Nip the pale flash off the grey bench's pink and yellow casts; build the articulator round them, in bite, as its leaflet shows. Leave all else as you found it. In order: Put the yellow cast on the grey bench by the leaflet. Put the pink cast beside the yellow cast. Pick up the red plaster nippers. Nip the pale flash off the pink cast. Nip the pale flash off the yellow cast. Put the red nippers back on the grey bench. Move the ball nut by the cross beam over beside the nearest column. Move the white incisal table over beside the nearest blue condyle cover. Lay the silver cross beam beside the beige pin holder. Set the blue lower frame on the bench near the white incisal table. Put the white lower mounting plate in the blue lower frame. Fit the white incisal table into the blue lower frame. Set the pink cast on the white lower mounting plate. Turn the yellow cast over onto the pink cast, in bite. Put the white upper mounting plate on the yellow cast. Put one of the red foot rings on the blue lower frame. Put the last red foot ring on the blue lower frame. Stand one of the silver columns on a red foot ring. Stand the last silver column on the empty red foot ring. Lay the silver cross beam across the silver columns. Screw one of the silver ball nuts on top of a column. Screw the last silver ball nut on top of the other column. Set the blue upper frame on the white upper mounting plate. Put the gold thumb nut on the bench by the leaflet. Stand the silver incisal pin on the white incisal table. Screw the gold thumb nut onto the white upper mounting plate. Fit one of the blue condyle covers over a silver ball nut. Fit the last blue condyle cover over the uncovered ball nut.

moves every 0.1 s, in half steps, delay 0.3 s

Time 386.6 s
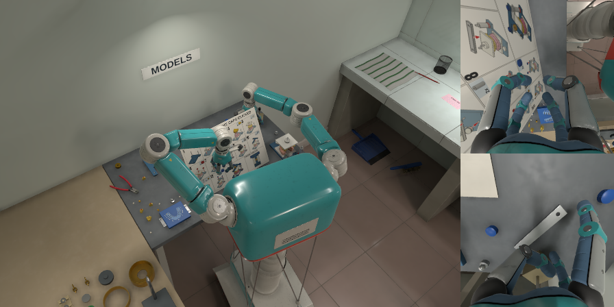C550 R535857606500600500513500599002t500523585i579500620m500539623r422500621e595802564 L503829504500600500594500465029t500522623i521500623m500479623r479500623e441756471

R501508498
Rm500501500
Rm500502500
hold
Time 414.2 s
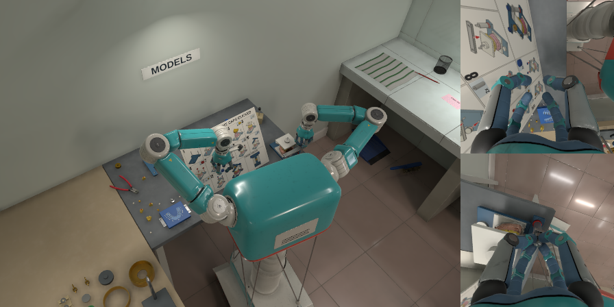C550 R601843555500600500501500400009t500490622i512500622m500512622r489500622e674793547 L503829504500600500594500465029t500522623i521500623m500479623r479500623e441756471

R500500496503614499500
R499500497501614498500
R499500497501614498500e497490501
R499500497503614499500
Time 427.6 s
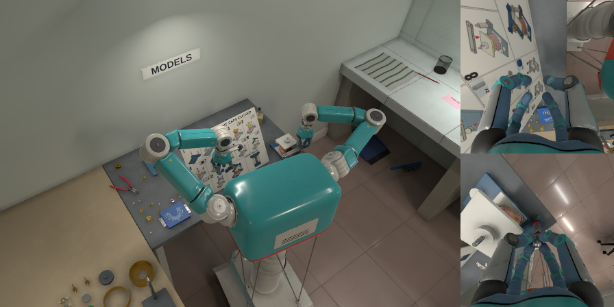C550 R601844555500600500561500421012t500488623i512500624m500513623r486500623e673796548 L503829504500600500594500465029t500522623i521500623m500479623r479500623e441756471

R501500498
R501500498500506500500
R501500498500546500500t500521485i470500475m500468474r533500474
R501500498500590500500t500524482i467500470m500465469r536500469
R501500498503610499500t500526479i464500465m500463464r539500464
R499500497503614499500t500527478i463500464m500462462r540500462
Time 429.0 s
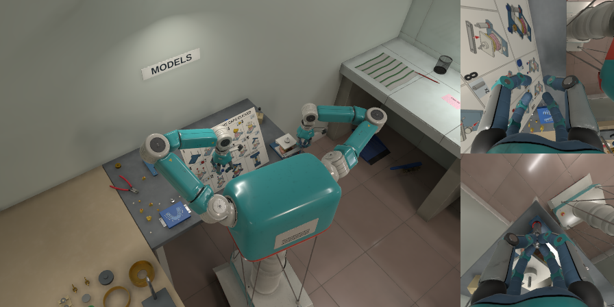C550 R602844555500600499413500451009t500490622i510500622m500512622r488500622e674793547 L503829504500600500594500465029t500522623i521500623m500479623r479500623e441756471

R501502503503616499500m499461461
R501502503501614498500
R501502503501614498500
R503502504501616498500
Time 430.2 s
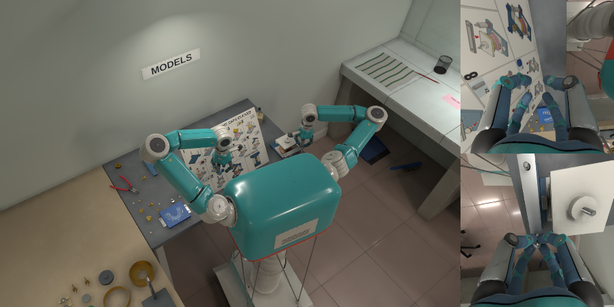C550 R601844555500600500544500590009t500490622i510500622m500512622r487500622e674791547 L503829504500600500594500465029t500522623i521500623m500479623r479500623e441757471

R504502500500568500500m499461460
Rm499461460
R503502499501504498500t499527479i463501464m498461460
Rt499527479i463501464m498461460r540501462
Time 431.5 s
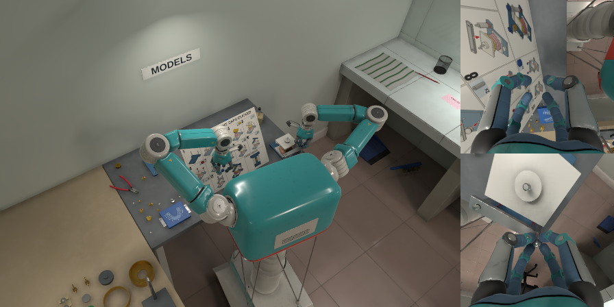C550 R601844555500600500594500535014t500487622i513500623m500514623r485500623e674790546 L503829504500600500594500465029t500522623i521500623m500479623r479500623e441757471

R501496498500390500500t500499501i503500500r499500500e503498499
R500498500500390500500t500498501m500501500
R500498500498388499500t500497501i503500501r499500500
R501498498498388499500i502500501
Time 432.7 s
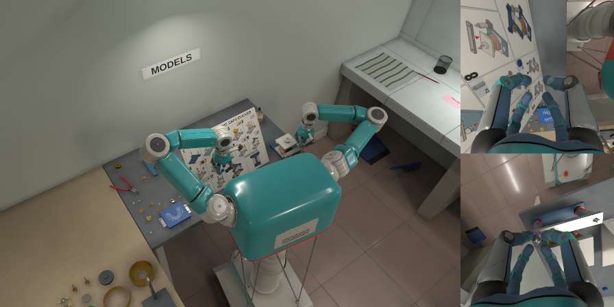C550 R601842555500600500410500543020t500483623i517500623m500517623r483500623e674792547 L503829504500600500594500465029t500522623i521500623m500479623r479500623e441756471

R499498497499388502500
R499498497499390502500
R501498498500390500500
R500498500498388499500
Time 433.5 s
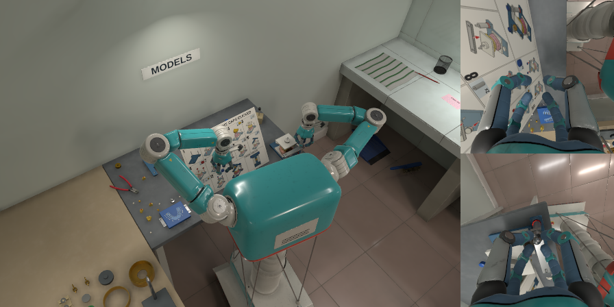C550 R601842555500600500465500406020t500483623i517500623m500517623r483500623e673795548 L503829504500600500594500465029t500522623i521500623m500479623r479500623e441756471

R501506498500396500500
R501504498500434500500
R501500498
R500498500500496500500
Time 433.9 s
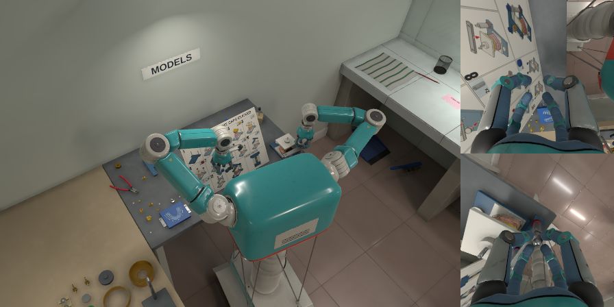C550 R601844555500600500545500411020t500483623i517500623m500517623r483500623e673796548 L503829504500600500594500465029t500522623i521500623m500479623r479500623e441756471

hold
hold
R501496498t500503500i496500500m500497500r504500500
Rt500504500i495500500m500496500
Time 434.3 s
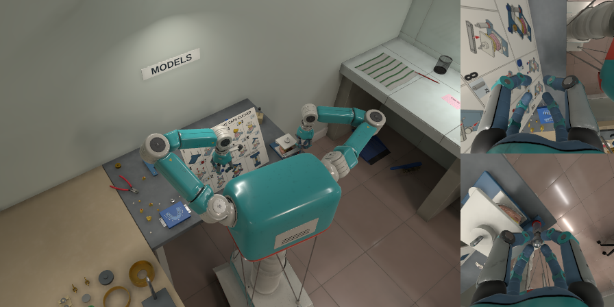C550 R601844555500600500562500421020t500483623i517500623m500517623r483500623e673797548 L503829504500600500594500465029t500522623i521500623m500479623r479500623e441756471

Ri495500500m500496500r505500500
R501498498500508500500t500501500i494500500m500496500r505500500
R501498498500548500500i497500498m500499499r502500499
R501500498500590500500t500513493i480500488m500482489r519500489
R501500498500608500500t500524484i466500472m500468475r533500473
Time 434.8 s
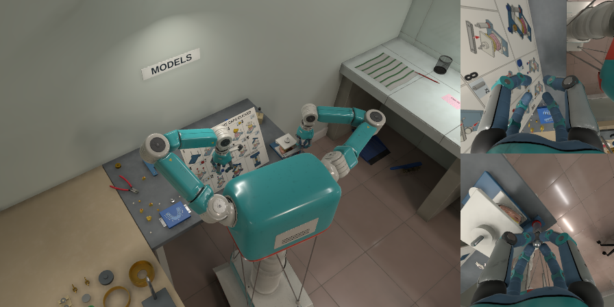C550 R601844555500600500561500421015t500486623i514500624m500514623r485500623e673797548 L503829504500600500594500465029t500522623i521500623m500479623r479500623e441756471

R501498498501612498500t500530476i460500460m500462464r540500461
R501500498503614499500e498490499
R501500498503614499500t500528477i462500462r538500463
R501500498503614499500
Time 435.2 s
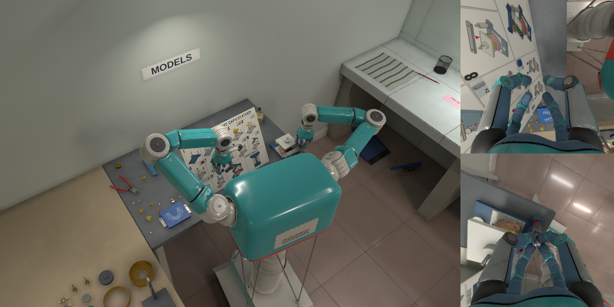C550 R601844555500600500511500401010t500488622i512500623m500511621r488500622e674796547 L503829504500600500594500465029t500522623i521500623m500479623r479500623e441756471

R503500499502614501500t500527478
R503500499503612499500
R503500499501612498500
R503500499501614498500
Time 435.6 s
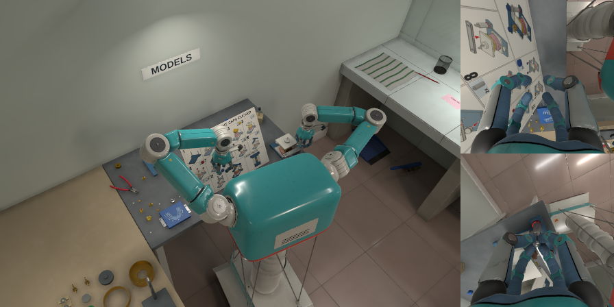C550 R601844555500600500432500426009t500489621i511500622m500511621r488500622e674795547 L503829504500600500594500465029t500522623i521500623m500479623r479500623e441756471

R503500499501614498500
R503500499501614498500
R503500499501614498500
R503500499501614498500
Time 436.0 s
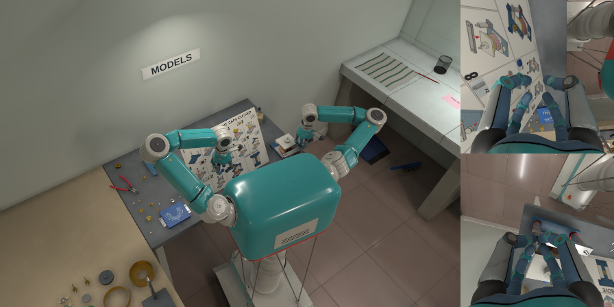C550 R601844555500600500400500502009t500489621i511500622m500511621r488500622e674794547 L503829504500600500594500465029t500522623i521500623m500479623r479500623e441756471

R503500499501612498500e498490499
R502500496501612498500
R502500496501614498500
R502500496501614498500
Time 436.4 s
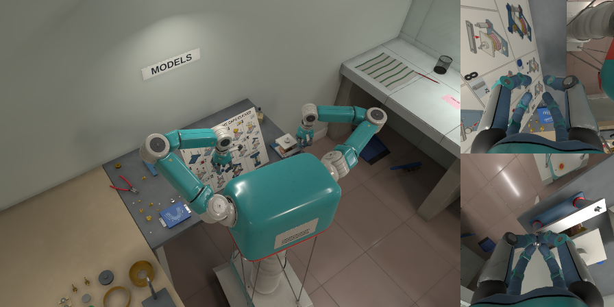C550 R601844555499600500435500576009t500489621i511500622m500511621r488500622e674793547 L503829504500600500594500465029t500522623i521500623m500479623r479500623e441756471

R502500496501612498500
R502500496500612500500
R502500496500614500500
R502500496500614500500
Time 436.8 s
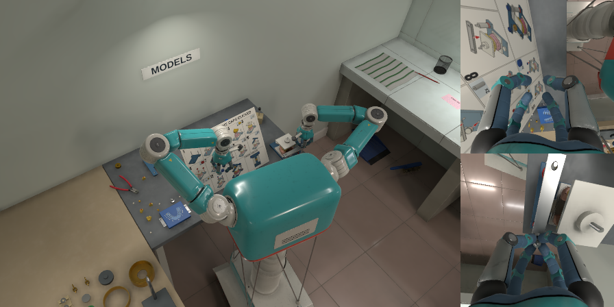C550 R601844555500600500514500599009t500489621i511500622m500511622r488500622e674792547 L503829504500600500594500465029t500522623i521500623m500479623r479500623e441757471

R501500498500606500500
R501500498500566500500
R501500498500524500500
hold
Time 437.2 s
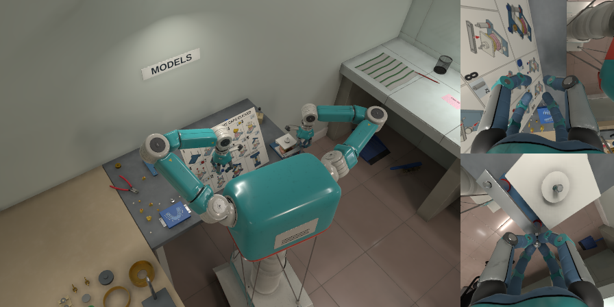C550 R601844555500600500583500555009t500489621i511500622m500511622r488500622e674791547 L503829504500600500594500465029t500522623i521500623m500479623r479500623e441757471

hold
R501500498500496500500t500521486i468500473m500469476r532500474
R501498498500494500500t500508496i487500493m500488494r513500493
R501494498500486500500t500499500i501500500m500501500r499500500
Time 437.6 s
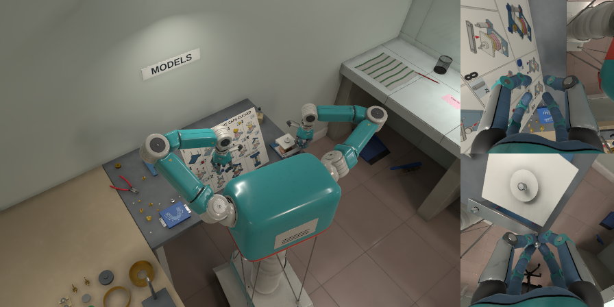C550 R601844555500600500596500528009t500489621i511500622m500511622r488500622e674791547 L503829504500600500594500465029t500522623i521500623m500479623r479500623e441757471

R501490498499474502500t500498500i502500500m500502500r498500500
R501488498499442502500m500502500r498500500
R501488498499408502500
R501492498498392499500
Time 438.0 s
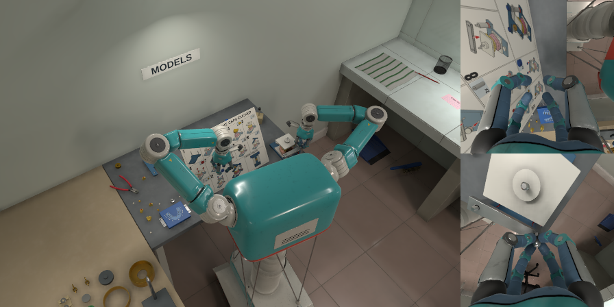C550 R601844555501600500595499532011t500488622i512500623m500512622r488500622e674791547 L503829504500600500594500465029t500522623i521500623m500479623r479500623e441757471

R500496500498388499500t500499500i503500500m500502500r498500500e499496502
R500498500499388502500t500498501i504500500m500503501r498500500
R501498498499390502500t500497501r498500500
R501498498500390500500m500502501r498500501
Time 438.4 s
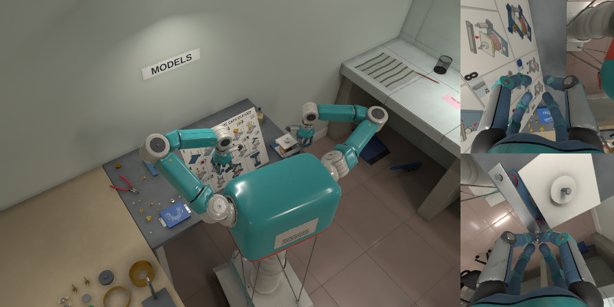C550 R602842555500600500560500580013t500487622i513500623m500513622r486500622e674791547 L503829504500600500594500465029t500522623i521500623m500479623r479500623e441757471

R500498500500388500500t500498501
R501498498498388499500
R501498498498388499500m500501500
R500496500497388501500
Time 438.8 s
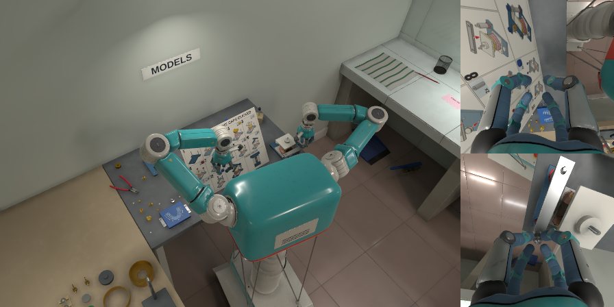C550 R602842555500600500481500598018t500484622i517500623m500516623r484500623e674791547 L503829504500600500594500465029t500522623i521500623m500479623r479500623e441756471

R500498500497390501500
R501498498500390500500
R501498498500388500500
R501498498499388502500
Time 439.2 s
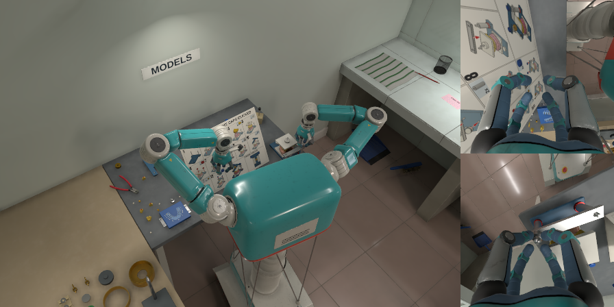C550 R601842555500600500414500552020t500483623i517500623m500517623r483500623e674793547 L503829504500600500594500465029t500522623i521500623m500479623r479500623e441756471

R501498498497390501500
R501496498498390499500
R499498497500388500500
R501498498499388502500e504500497
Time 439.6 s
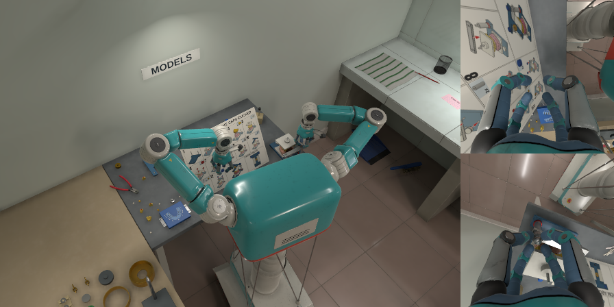C550 R602842555500600500407500462021t500483623i517500623m500517623r483500623e674795547 L503829504500600500594500465029t500522623i521500623m500479623r479500623e441756471

R501498498499390502500
R500500500500390500500
R500506500498388499500
R500508500498388499500
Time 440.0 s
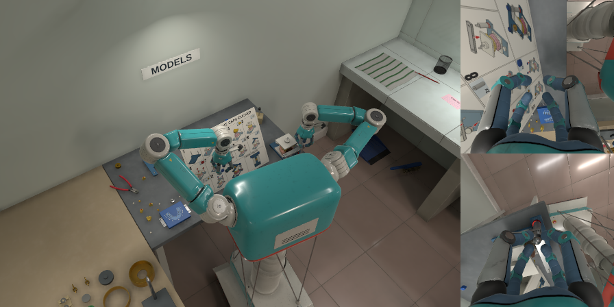C550 R602843555500600500456500410021t500483623i517500623m500517623r483500623e674795547 L503829504500600500594500465029t500522623i521500623m500479623r479500623e441756471

R501506498499396502500
R501502498499436502500
R501498498500478500500
R501498498500496500500
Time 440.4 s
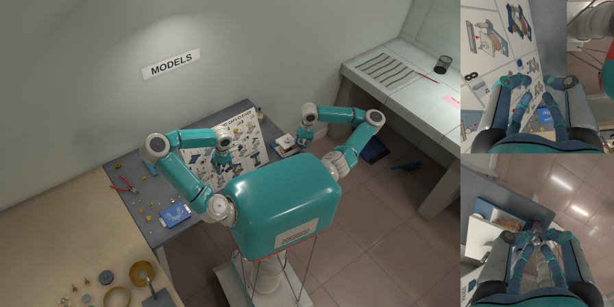C550 R602844555501600500537500407021t500483623i517500623m500517623r483500623e673798548 L503829504500600500594500465029t500522623i521500623m500479623r479500623e441756471

hold
hold
Rt500504500i497500500m500496500r505500500
Rt500505500i496500500
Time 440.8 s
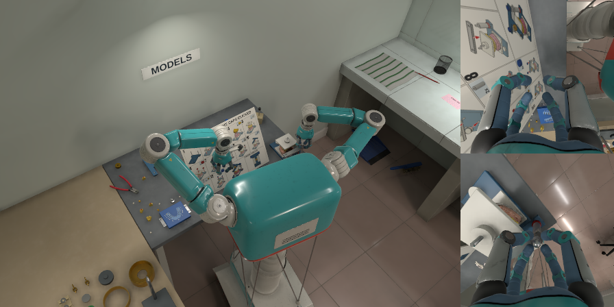C550 R602844555500600500562500422021t500483623i517500623m500517623r483500623e673798548 L503829504500600500594500465029t500522623i521500623m500479623r479500623e441756471

Rt500505500m500495500r506500500
Rt500500499i496500500m500495500r501500499
Rt500499499i496500500m500499500
Rt500502499i499500500m500499499r503500498
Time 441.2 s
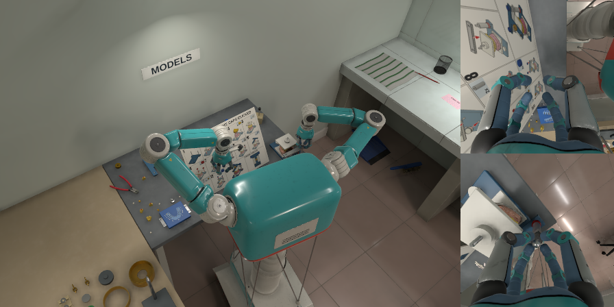C550 R602844555500600500562500422016t500485623i515500623m500515623r485500624e674798548 L503829504500600500594500465029t500522623i521500623m500479623r479500623e441756471

Rt500515493i484500490m500482489r521500489
Rt500524486i471500478m500469477r533500477
Rt500524484i470500475m500468475r534500474
Rt500525481i468500473m500467472r536500470
R501500498500506500500t500528479i466500469m500464468r538500466
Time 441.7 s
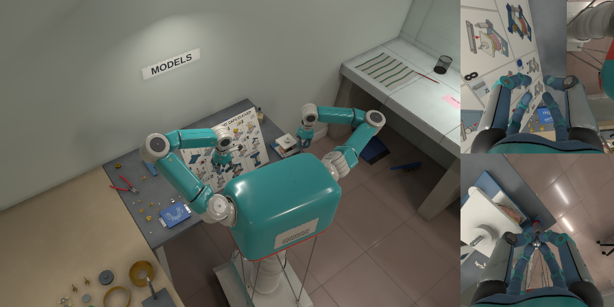C550 R602844555500600500562500421012t500487623i512500623m500512623r486500623e674798548 L503829504500600500594500465029t500522623i521500623m500479623r479500623e441756471

R501500498501540498500t500530476i463500464m500462463r540500461
R501500498503576499500
R501500498502594501500t500529476
R500500500502598501500
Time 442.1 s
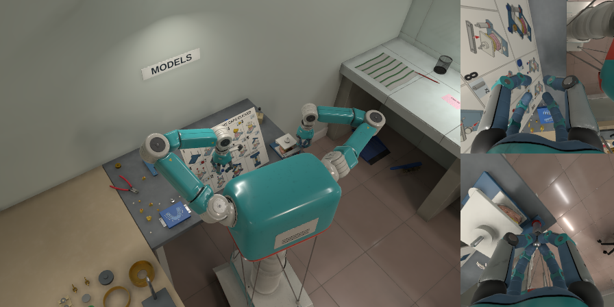C550 R602844555500600500558500418009t500488622i511500622m500511622r488500623e674798548 L503829504500600500594500465029t500522623i521500623m500479623r479500623e441756471

R500500500501598498500
R500500500503592499500e501488498
R502500501502558501500
hold
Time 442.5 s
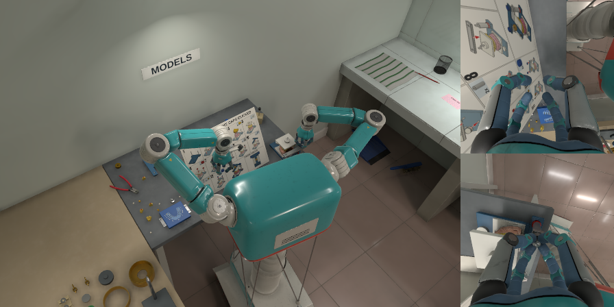C550 R601844555500600500493500400009t500489622i511500622m500511622r488500623e674798548 L503829504500600500594500465029t500522623i521500623m500479623r479500623e441756471

hold
R502500501501502498500
hold
hold
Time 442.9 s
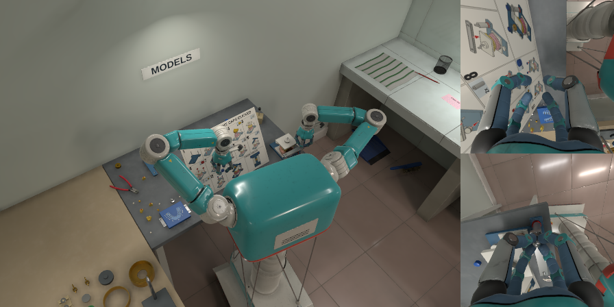C550 R601844555499600499461499408009t500489622i511500622m500511622r488500623e674796547 L503829504500600500594500465029t500522623i521500623m500479623r479500623e441757471

R502504501
R502508501503508499500
R502508501503546499500
R502508501501578498500i463501464r540501460
R502508501501560498500
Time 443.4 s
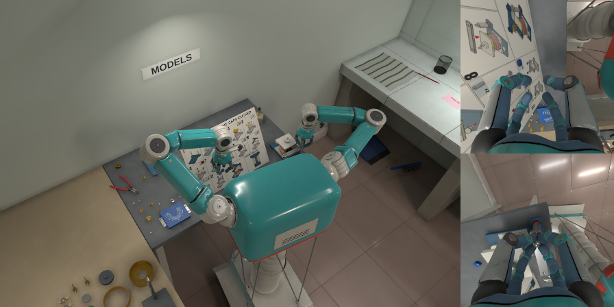C550 R601844555500600499460499408009t500489622i511500622m500511622r488500623e674796547 L503829504500600500594500465029t500522623i521500623m500479623r479500623e441757471

hold
R502508501500506500500i463501465m501462464r540501460
hold
R502508501501510498500i463501465m501462464r540501460
